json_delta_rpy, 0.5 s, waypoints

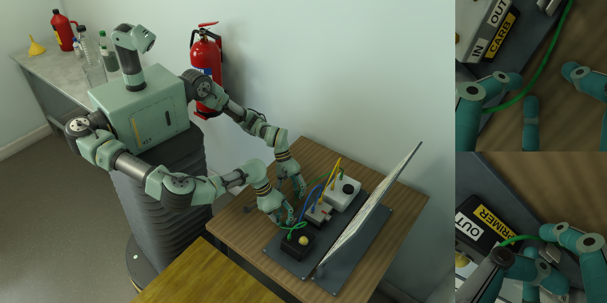R 530 211 836, 50 14 -85, -47 87 -13, 28, tips 0 28 103, 17 9 147, -16 9 147. L 471 343 835, 57 -8 -82, -29 -95 -11, 39, tips 0 45 147, 16 -9 147, -17 -10 147. Base. Camera 1003 -361 1890, -58 43 -69, 63 78 -4

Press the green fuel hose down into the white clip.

{"right": {"position": {"x": 2.4, "y": 0.0, "z": -3.0}, "grip": 0.19, "thumb": {"thumb_x": 0.0, "thumb_y": -0.1, "thumb_z": 0.1}, "index": {"index_x": 0.1, "index_y": 0.2, "index_z": 0.0}, "middle": {"middle_x": -0.1, "middle_y": 0.2, "middle_z": 0.0}}, "left": {"position": {"x": -1.5, "y": -5.6, "z": 5.9}, "thumb": {"thumb_x": 0.0, "thumb_y": -0.1, "thumb_z": 0.0}, "index": {"index_x": -0.1, "index_y": 0.2, "index_z": 0.5}, "middle": {"middle_x": -0.1, "middle_y": -0.2, "middle_z": 0.0}}, "base": {"forward": 0.0, "left": 0.1, "turn_left": 0.0}}
